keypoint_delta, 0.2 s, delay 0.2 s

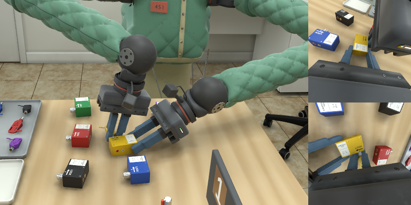R -74 513 793, -24 97 -8, -92 -25 -30, 12. L -25 518 777, -83 50 -26, -30 0 95, 40. Camera 1337, 2 47 88, 100 -4 0

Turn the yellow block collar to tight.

R501499500509504504491499498 L499501500512500462488500537
